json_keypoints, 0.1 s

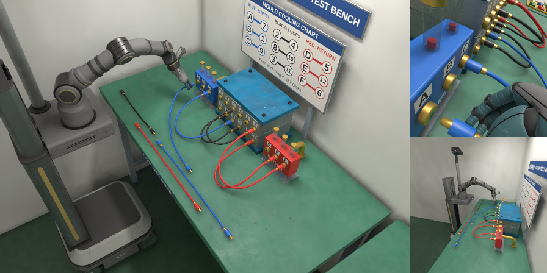R 597 -13 93, 39 14 -91, -11 -97 -20, 11, tips 14 27 104, 20 52 105, 5 50 105. Base. Camera -96 -1246 1190, 37 58 -72, 84 -54 0
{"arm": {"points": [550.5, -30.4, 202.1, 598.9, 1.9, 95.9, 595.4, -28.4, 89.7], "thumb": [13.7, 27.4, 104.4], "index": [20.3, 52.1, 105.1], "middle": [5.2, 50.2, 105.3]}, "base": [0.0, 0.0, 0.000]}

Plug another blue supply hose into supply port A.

{"arm": {"points": [558.0, -31.9, 205.4, 603.1, -4.0, 97.3, 601.2, -23.5, 93.3], "thumb": [15.5, 39.1, 101.0], "index": [19.1, 45.2, 103.0], "middle": [4.9, 44.5, 103.0]}}
